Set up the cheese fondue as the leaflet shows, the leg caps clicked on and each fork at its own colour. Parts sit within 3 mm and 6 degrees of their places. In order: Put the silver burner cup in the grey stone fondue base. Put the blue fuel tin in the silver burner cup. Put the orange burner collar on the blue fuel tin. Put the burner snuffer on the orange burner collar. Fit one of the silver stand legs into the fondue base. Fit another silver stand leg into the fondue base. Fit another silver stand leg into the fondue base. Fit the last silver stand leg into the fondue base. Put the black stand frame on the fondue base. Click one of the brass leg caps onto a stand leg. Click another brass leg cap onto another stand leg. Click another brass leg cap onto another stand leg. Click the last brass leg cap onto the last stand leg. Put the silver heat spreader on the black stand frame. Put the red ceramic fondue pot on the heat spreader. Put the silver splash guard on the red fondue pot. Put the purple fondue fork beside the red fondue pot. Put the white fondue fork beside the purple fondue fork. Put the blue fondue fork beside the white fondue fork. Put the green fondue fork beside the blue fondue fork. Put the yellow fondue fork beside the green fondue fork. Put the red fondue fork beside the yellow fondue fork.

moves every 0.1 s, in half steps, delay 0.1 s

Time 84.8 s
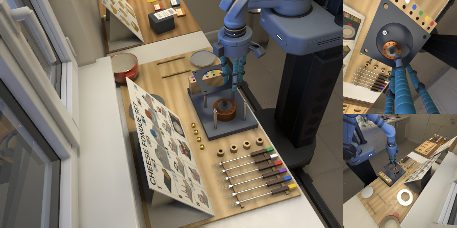C547 R531672436501600501503499600040e545563481

R522524463
R511522481
R504518494
hold
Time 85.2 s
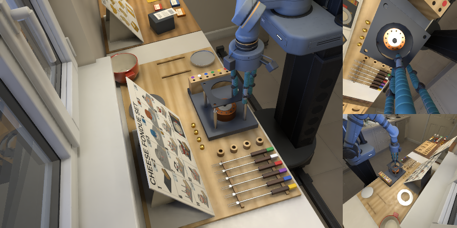C547 R536677427501600500503500600040e546567472

R498500500
hold
hold
hold
R500500502
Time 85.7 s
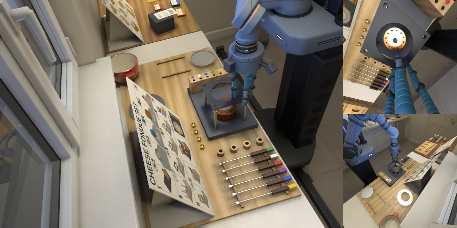C547 R536679427501600500503500600040e546568471

R500502500502500502500
R500506500
R500508500
R500508502
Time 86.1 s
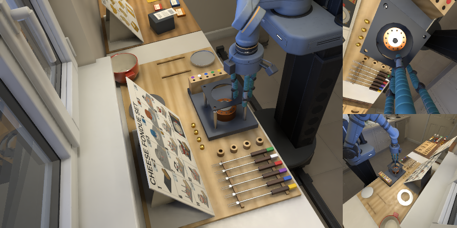C547 R536680427501600500503500600040e546568470

R500506502
R500506500
R500508500
R500508500
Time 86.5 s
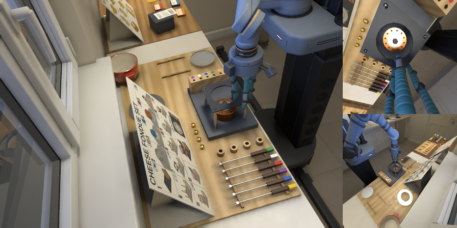C547 R536682427501600500503500600040e546569469

R500506500
R500504500
R502500500500500502500
hold
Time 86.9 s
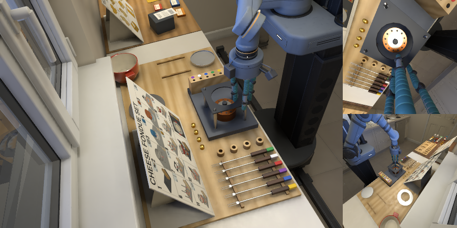C547 R536684427500600501503499600040e546570468

R500498502
hold
hold
R500502500500500500515
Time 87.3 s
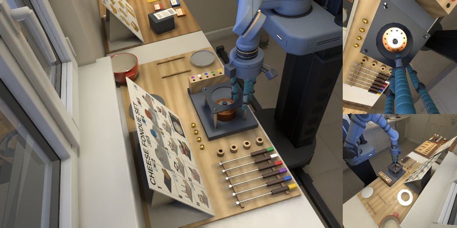C547 R536684427500600500503500600040e546570468

hold
hold
hold
hold
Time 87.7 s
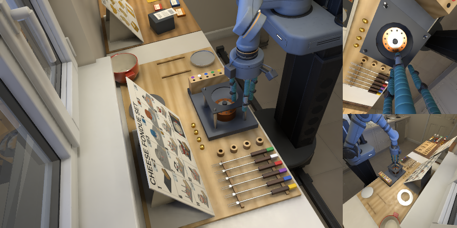C547 R536684427500600500503500600055e546570468

hold
R500498500
R500488500
R500476500
R500472500
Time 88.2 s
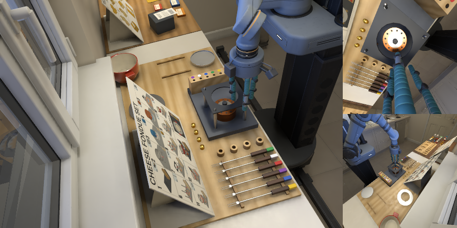C547 R536682427500600500503500600055e546569469

R500474500
R500484500
hold
hold
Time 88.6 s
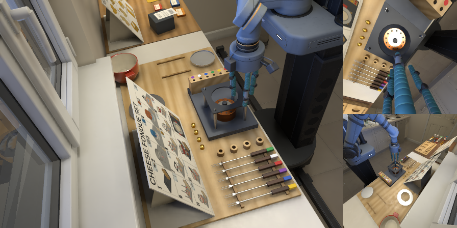C547 R536678427500600500503500600055e547567471

hold
R492494498500496500473
R482484497500492500500
R468472494500486500500
R453460490500478500500
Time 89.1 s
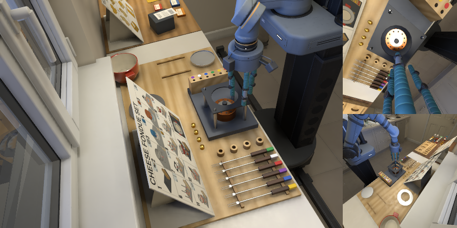C547 R534676427500600500500500600050e546567471

R441450487500472500500
R431446485500468500500
R427462486500466500500
R425486486500466500500
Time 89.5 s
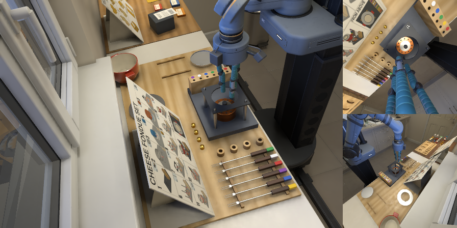C547 R522666424500600500480500598028e541565473

R425516486502466500500
R427540486500466502500
R431558487500466502500
R437570489500470502500
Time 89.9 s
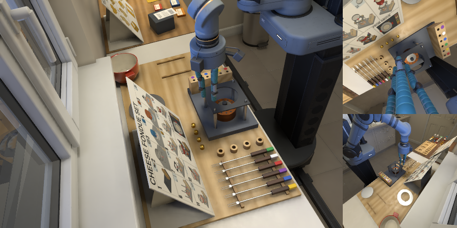C547 R506668421501600500455500589028e532571468

R449576491498476502500
R462582492498482502500
R478584495498490502500
R492586496498496502500e483552487
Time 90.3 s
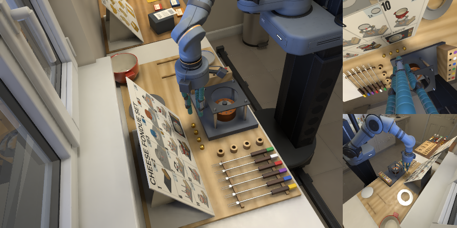C547 R495684419501600501439500579028e523582461

R498578500
R500564502
R502546500
R502528498
